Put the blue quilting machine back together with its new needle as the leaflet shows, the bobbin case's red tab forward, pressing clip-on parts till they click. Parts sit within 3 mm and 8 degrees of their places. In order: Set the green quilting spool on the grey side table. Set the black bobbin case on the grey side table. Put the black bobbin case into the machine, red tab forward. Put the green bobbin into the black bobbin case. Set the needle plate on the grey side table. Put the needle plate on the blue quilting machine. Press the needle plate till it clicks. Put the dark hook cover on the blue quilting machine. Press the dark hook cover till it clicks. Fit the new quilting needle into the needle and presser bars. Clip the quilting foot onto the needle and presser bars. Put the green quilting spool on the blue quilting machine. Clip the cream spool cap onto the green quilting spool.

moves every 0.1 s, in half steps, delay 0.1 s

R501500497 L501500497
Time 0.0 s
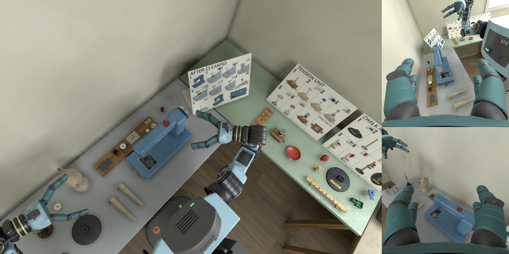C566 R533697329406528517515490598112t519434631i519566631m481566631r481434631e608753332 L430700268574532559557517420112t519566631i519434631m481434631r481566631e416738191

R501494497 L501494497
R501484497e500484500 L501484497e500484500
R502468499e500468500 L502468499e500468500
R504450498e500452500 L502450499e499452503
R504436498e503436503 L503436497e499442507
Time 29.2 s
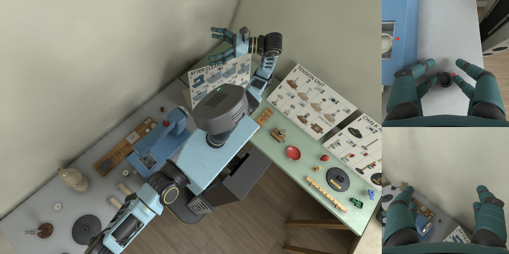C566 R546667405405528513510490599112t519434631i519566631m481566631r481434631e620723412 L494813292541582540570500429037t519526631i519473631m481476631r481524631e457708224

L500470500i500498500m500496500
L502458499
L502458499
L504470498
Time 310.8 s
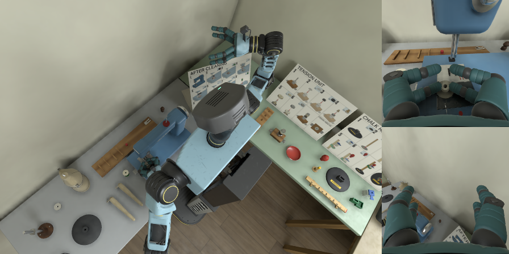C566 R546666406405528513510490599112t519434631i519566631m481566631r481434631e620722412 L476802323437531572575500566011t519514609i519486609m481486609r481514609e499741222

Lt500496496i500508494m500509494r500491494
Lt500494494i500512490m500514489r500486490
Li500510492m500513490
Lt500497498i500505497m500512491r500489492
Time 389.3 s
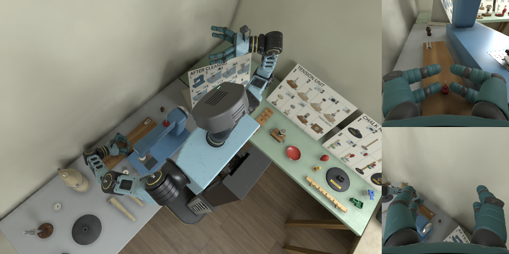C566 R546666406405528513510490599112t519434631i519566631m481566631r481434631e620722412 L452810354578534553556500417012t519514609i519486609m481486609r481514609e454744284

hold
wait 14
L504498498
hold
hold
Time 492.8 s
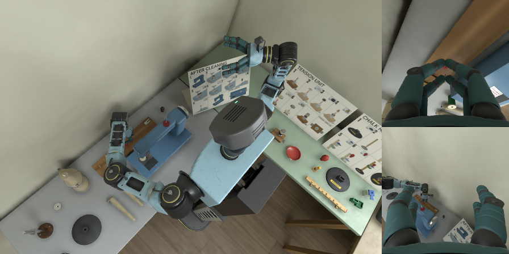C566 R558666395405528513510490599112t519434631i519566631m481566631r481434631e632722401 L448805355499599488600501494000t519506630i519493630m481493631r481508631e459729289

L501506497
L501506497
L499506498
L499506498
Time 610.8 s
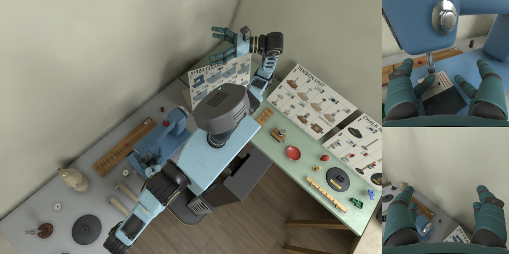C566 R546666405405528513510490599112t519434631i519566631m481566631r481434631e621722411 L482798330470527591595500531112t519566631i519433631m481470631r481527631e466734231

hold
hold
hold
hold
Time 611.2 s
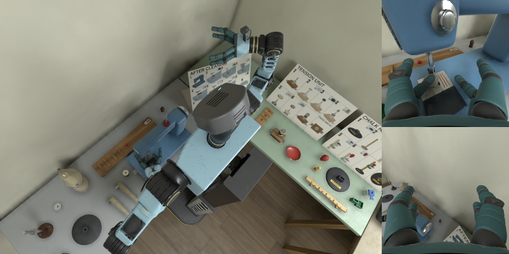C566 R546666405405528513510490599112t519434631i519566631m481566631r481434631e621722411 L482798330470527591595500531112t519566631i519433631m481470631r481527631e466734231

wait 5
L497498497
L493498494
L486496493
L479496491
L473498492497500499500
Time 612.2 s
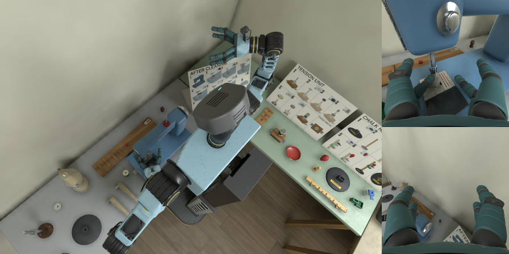C566 R546666405405528513510490599112t519434631i519566631m481566631r481434631e621722411 L480797330470527591595500531112t519566631i519433631m481470631r481527631e465734230

L471500492
L472504496495500498500
L477508496495500498500
L484512498
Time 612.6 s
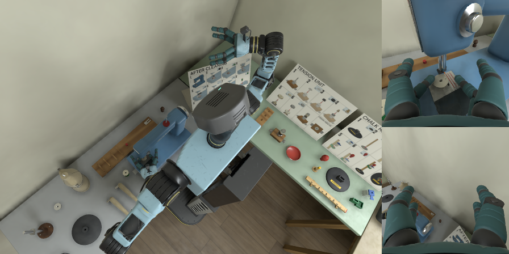C566 R546666405405528513510490599112t519434631i519566631m481566631r481434631e620722411 L475798329470530591595499531112t519566631i519433631m481470631r481527631e463731230

L490514497
L495512498
L497508497
L497504497
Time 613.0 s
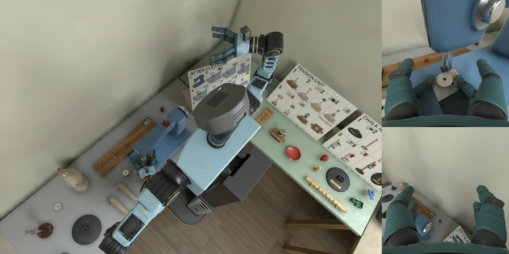C566 R546666405405528513510490599112t519434631i519566631m481566631r481434631e621722411 L474800329470530591595499531112t519566631i519433631m481470631r481527631e463731230

L497502497
hold
L497500497
L497500497
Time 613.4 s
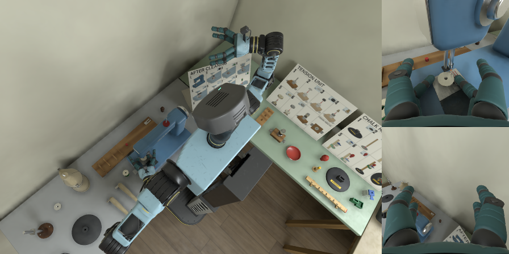C566 R546666405405528513510490599112t519434631i519566631m481566631r481434631e621722411 L474800328470530591595499531112t519566631i519433631m481470631r481527631e463731230

L495500498
hold
L495500498
hold
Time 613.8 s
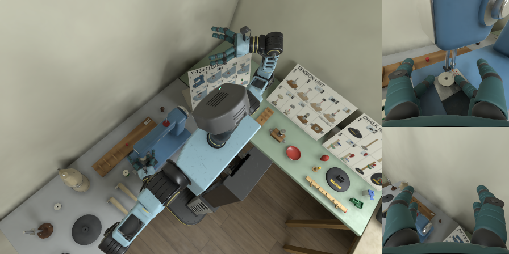C566 R546666405405528513510490599112t519434631i519566631m481566631r481434631e621722411 L473800328470530591595499531112t519566631i519433631m481470631r481527631e463731230

hold
L499498498
hold
hold
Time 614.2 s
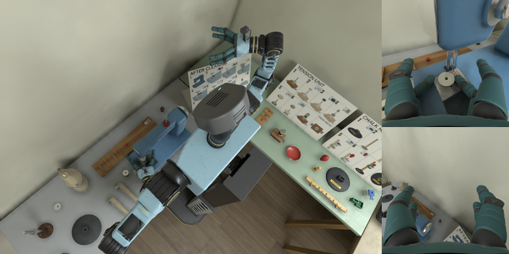C566 R546666405405528513510490599112t519434631i519566631m481566631r481434631e621722411 L472800328470530591595499531112t519566631i519433631m481470631r481527631e462730230

L499500498
hold
hold
hold
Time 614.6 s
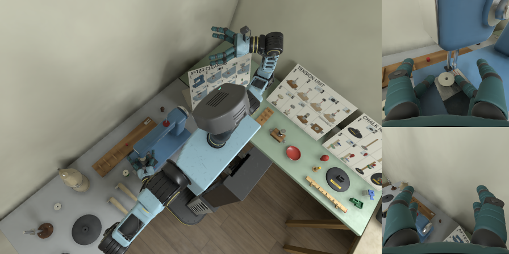C566 R546666405405528513510490599112t519434631i519566631m481566631r481434631e621722411 L472800328470530591595499531112t519566631i519433631m481470631r481527631e462730230

hold
hold
hold
hold
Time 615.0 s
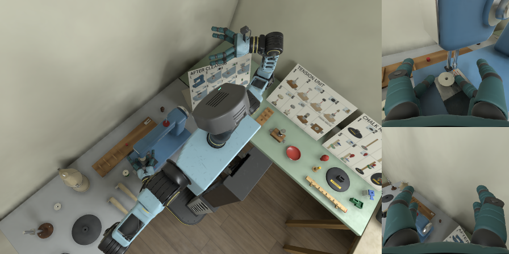C566 R546666405405528513510490599112t519434631i519566631m481566631r481434631e621722411 L472800328470530591595499531112t519566631i519433631m481470631r481527631e462730230

hold
L504496498501500502500
L506494500504500500500
L508488499511500500500
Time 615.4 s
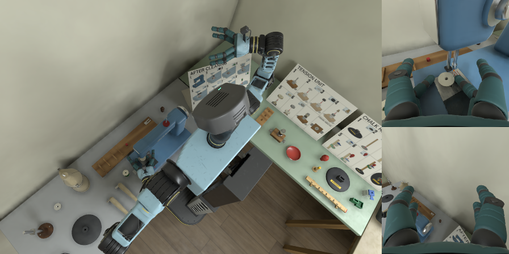C566 R546666405405528513510490599112t519434631i519566631m481566631r481434631e621722411 L472800328470530591595500531112t519566631i519433631m481470631r481527631e462730230

L511484500519500499500
L513482499527500498500
L515486500531498496500
L515492500533498495500
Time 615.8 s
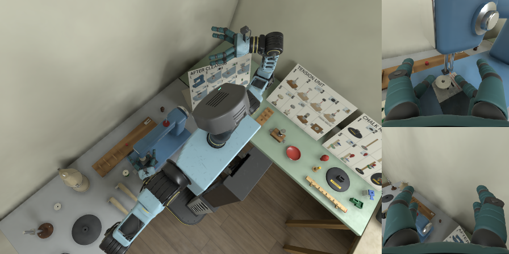C566 R546666405405528513510490599112t519434631i519566631m481566631r481434631e621722411 L474797328470519594595494531112t519566631i519433631m481470631r481527631e464732231

L515496500531498496500
L512500502
L507504501
hold
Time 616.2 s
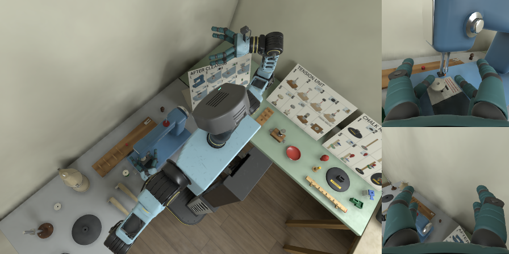C566 R546666405405528513510490599112t519434631i519566631m481566631r481434631e621722411 L476797329470508595594489531112t519566631i519433631m481470631r481527631e466736232

L502504499
hold
hold
hold
hold
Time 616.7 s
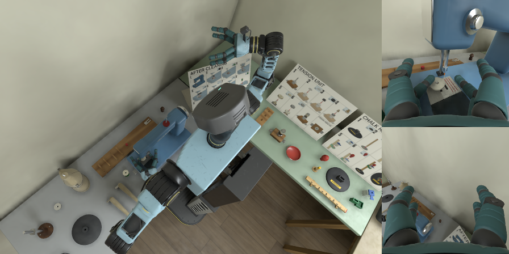C566 R546666405405528513510490599112t519434631i519566631m481566631r481434631e621722411 L476797329470507595594489531112t519566631i519433631m481470631r481527631e466737233

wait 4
L500502500
hold
hold
L501502497
hold
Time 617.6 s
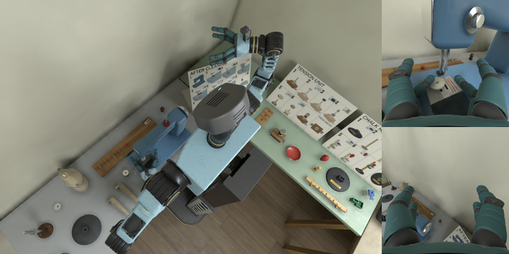C566 R546666405405528513510490599112t519434631i519566631m481566631r481434631e621722411 L476797329470507595594489531112t519566631i519433631m481470631r481527631e466737233

L500502496
hold
Lm500500499
hold
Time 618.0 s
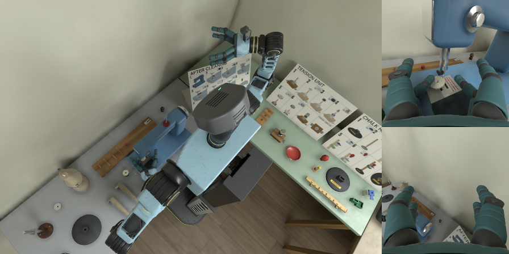C566 R546666405405528513510490599112t519434631i519566631m481566631r481434631e621722411 L476798329470507595594489531112t519566631i519433631m481470631r481527631e466737233

Lm500499499
hold
hold
Lm500501501
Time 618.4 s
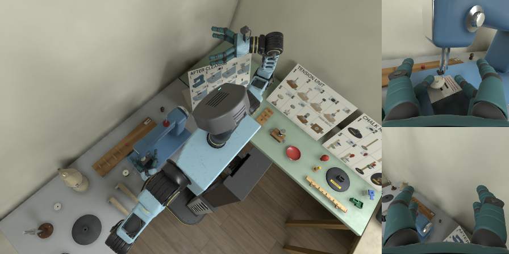C566 R546666405405528513510490599112t519434631i519566631m481566631r481434631e621722411 L476798328470507595594489531112t519566631i519433631m481469630r481527631e466737233

hold
Lm500502502
hold
Lm500502501
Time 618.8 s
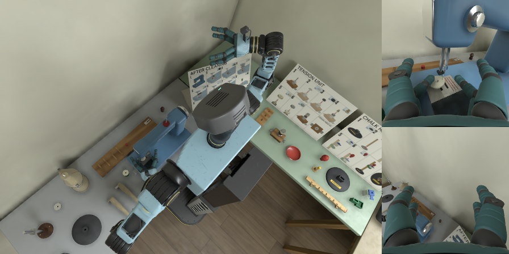C566 R546666405405528513510490599112t519434631i519566631m481566631r481434631e621722411 L476798328470507595594489531112t519566631i519433631m481470632r481527631e466737233

Lm500502500
Lm500502499
Lm500501497e493500505
L500502500m500498497
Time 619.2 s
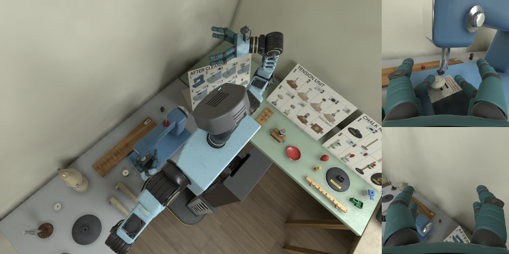C566 R546666405405528513510490599112t519434631i519566631m481566631r481434631e621722411 L476798328470507595594489531112t519566631i519433631m481471632r481527631e466737233

L500504500m500497497
L499506498m500496498
Lm500497500
L501504497m500498503
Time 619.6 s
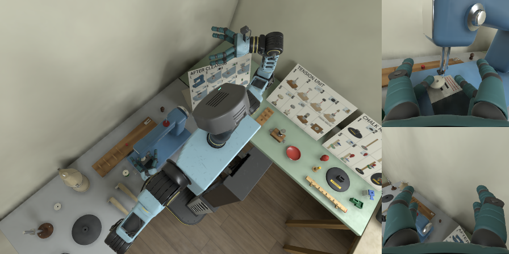C566 R546666405405528513510490599112t519434631i519566631m481566631r481434631e621722411 L476798329470507595594489531112t519566631i519433631m481469629r481527631e466737234

L501504497m500502503
Lm500506503
Lm500505503
L500502500
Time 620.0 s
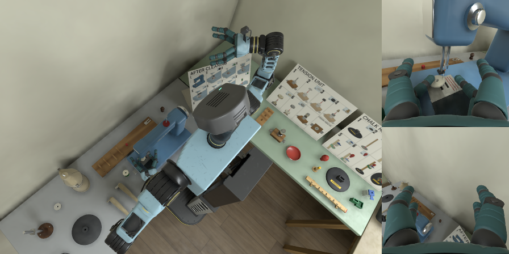C566 R546666405405528513510490599112t519434631i519566631m481566631r481434631e621722411 L476798328469507595594489531112t519566631i519433631m481471632r481527631e466737234

L502498499m500503501
L503496501501500497500m500501498
Lm500496497
Lm500493497
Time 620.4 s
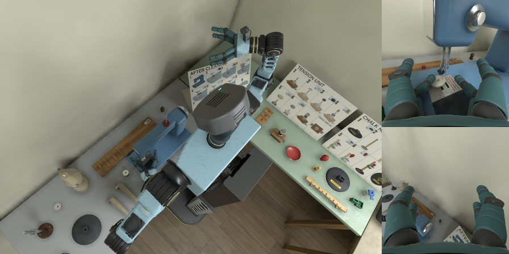C566 R546666405405528513510490599112t519434631i519566631m481566631r481434631e621722411 L476798328469507595594489531112t519566631i519433631m481471633r481527631e466737233

Lm500493497
Lm500494497
Lm500499498
Lm500504500
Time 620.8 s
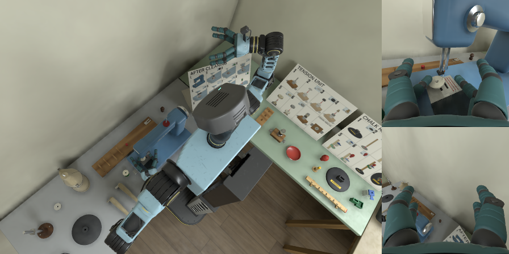C566 R546666405405528513510490599112t519434631i519566631m481566631r481434631e621722411 L476798329469507595594488531112t519566631i519433631m481465629r481527631e466737233

Lm500509502
Lm500507503
Lm500507503
Lm500503502
